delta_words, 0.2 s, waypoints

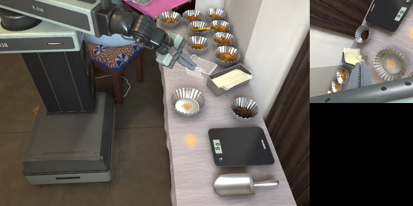R 131 668 767, 66 73 17, -48 58 -65, 2. Camera 907, 0 75 66, 100 0 0

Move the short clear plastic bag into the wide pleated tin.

R down 21 tipaway 0 open 2
